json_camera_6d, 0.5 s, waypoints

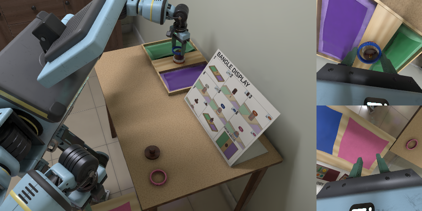R -189 278 821, 0 68 73, 48 -64 60, 40. L 107 -299 1506, -2 68 73, -58 -60 55, 66. Base. Camera 1011, 1 -68 -73
{"right": {"position": [-0.189, 0.278, 0.821], "rotation": [-0.877, -0.355, 0.324, 0.480, -0.643, 0.596], "gripper": 0.040}, "left": {"position": [0.107, -0.299, 1.506], "rotation": [-0.816, 0.415, -0.403, -0.578, -0.603, 0.550], "gripper": 0.066}, "base": [0.000, 0.000, 0.000]}

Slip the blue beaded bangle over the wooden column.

{"right": {"position": [-0.188, 0.278, 0.821], "rotation": [-0.877, -0.355, 0.324, 0.480, -0.643, 0.596], "gripper": 0.040}, "left": {"position": [0.117, -0.313, 1.520], "rotation": [-0.816, 0.419, -0.398, -0.577, -0.606, 0.547], "gripper": 0.057}, "base": [0.000, 0.000, 0.000]}
